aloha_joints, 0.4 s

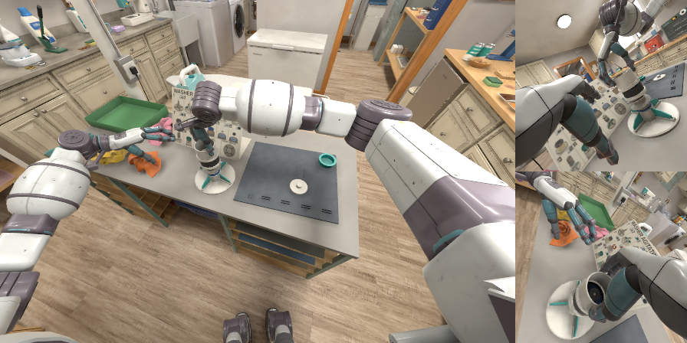R joints 89 21 -83 101 50 -72 52, 677 146 216, -5 -3 -100, 86 50 -6, 75, tips 22 11 153, 34 107 155, 9 106 154. L joints 40 46 -14 79 117 -69 -75, 717 345 175, 22 -55 -80, -31 74 -60, 119, tips 21 14 152, 30 -130 154, 6 -130 154. Torso joints 532. Base. Head -6 52. Camera 149 -8 701, 61 -7 -79, -11 -99 0
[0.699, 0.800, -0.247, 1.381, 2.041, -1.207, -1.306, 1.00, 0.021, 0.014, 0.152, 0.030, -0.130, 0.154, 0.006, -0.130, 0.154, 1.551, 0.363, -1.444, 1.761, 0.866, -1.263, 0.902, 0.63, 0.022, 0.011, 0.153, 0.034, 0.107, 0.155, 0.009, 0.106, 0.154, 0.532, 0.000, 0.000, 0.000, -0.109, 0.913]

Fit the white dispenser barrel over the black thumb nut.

[0.698, 0.800, -0.247, 1.381, 2.041, -1.207, -1.306, 1.00, 0.021, 0.014, 0.152, 0.030, -0.130, 0.154, 0.006, -0.130, 0.154, 1.542, 0.368, -1.447, 1.767, 0.855, -1.258, 0.906, 0.50, 0.023, 0.042, 0.149, 0.033, 0.092, 0.154, 0.009, 0.090, 0.151, 0.532, 0.000, 0.000, 0.000, -0.109, 0.913]
